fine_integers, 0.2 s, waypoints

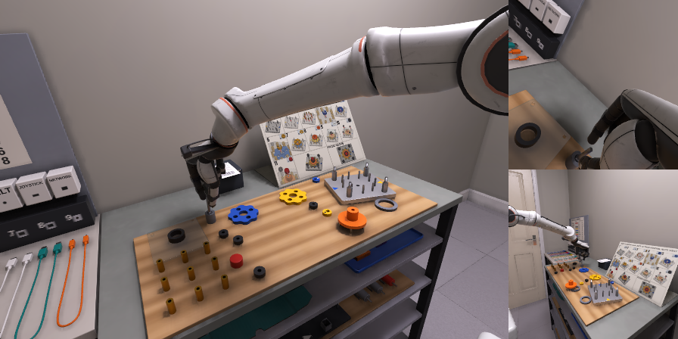R 777 123 890, 7 0 -100, 100 -1 7, 11, tips 21 43 176, 22 89 178, 9 62 106, -14 57 94, -30 56 85. Base. Camera 187 414 1257, 71 -56 -42, -65 -76 -8
77715,12284,88990,21987,21782,761,1079,2125,4326,17640,2220,8872,17823,881,6199,10558,-1408,5680,9416,-3009,5551,8455,0,0,0

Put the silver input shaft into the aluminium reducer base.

77725,12284,88994,21986,21783,759,341,2126,4828,17639,2213,8423,17821,870,6155,10590,-1416,5687,9435,-3042,5543,8491,-6,1,1
